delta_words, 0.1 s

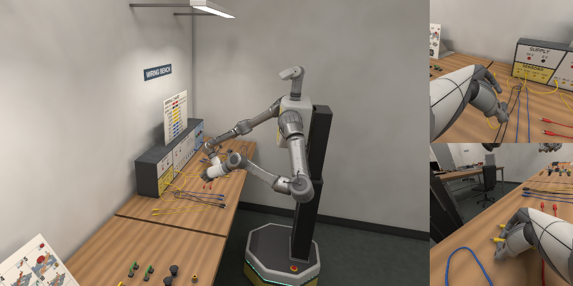R 106 928 1727, 60 80 2, 3 0 -100, 0, tips 18 39 122, 19 61 123, 7 47 73, -11 44 65. L -18 749 1337, -22 80 56, 93 0 36, 12, tips 16 -30 122, 18 -71 123, 6 -47 80, -11 -43 71. Base. Camera 932, 1 37 93, 100 -2 0

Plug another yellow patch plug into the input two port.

R up 18 cw 1 open 1t501507498i501494497m500500497r500501497 L open 1t500500500i500500500m500500500r500500500 B500500500
